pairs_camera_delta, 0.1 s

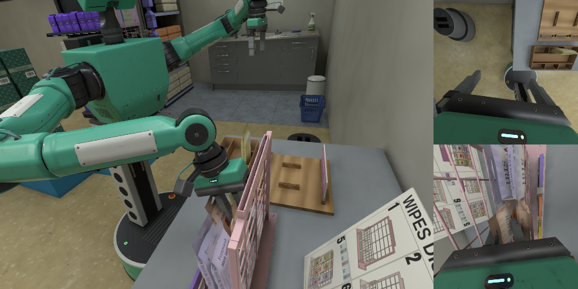R 46 149 494, 41 85 33, -85 22 48, 26. L 173 -401 976, 9 86 51, -49 48 -72, 110. Base. Camera 562, -9 -86 -51

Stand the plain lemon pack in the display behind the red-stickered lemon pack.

R: position x=-1 y=-12 z=-7 rotation rx=+0.0 ry=+0.1 rz=-0.1 | L: position x=+0 y=+0 z=+0 | base forward=+0 left=+0 turn_left=+0.0
